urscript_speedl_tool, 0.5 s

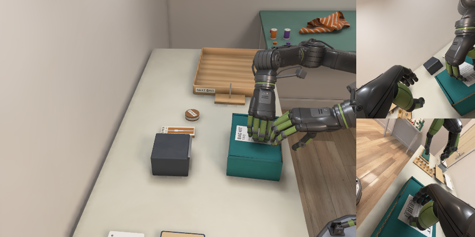R 242 661 831, -2 100 0, -20 0 -98, 41, tips 13 19 124, 21 74 125, 4 75 125, -13 75 122, -28 77 110. L 249 556 663, -40 91 9, 89 41 -19, 45, tips 15 -17 125, 21 -77 125, 4 -77 126, -12 -77 122, -28 -80 109. Base. Camera 748, -2 58 81, 100 4 0

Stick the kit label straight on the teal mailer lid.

speedl(in_tool([0.015, 0.000, 0.000, 0.00, 0.00, 0.00]), a=5) # right
rq_move(146) # right
set_thumb([-0.002, -0.016, 0.002]) # right
set_index([0.002, 0.010, 0.001]) # right
set_middle([0.000, 0.004, 0.001]) # right
set_ring([0.000, 0.000, 0.000]) # right
set_little([0.000, 0.000, 0.000]) # right
speedl(in_tool([-0.088, -0.010, -0.029, -0.19, -0.01, -0.03]), a=5) # left
rq_move(136) # left
set_thumb([0.000, 0.000, 0.000]) # left
set_index([0.000, 0.000, 0.000]) # left
set_middle([0.000, 0.000, 0.000]) # left
set_ring([0.000, 0.000, 0.000]) # left
set_little([0.000, 0.000, 0.000]) # left
set_base([0.000, 0.000, 0.000])
